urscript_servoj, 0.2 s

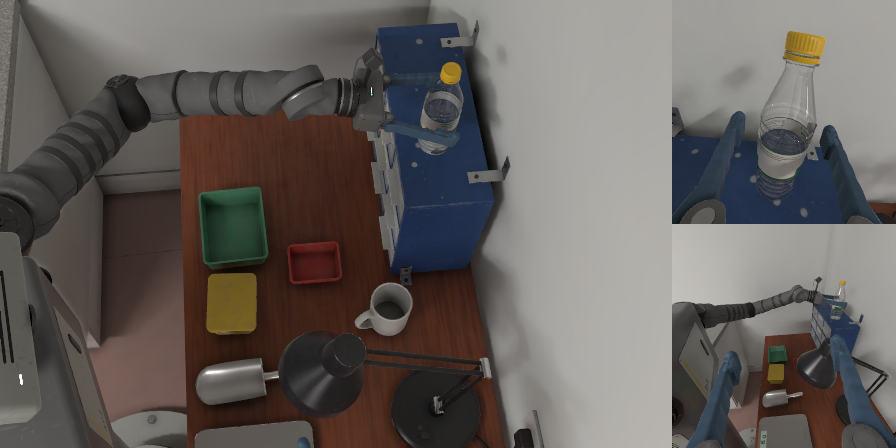R joints 36 49 36 140 -86 105 -31, 280 -217 1312, 34 91 -24, 94 -32 12, 124. L joints 63 44 -49 91 -147 42 15, 795 226 1165, 91 -35 -21, -36 -93 0, 105. Camera 277 -429 2350, 20 40 -90, 92 -39 3
servoj([0.6356, 0.8607, 0.6242, 2.4429, -1.5046, 1.8243, -0.5351]) # right
rq_move(0) # right
servoj([1.1067, 0.7708, -0.8611, 1.5966, -2.5710, 0.7365, 0.2546]) # left
rq_move(38) # left

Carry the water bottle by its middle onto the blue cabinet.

sync()
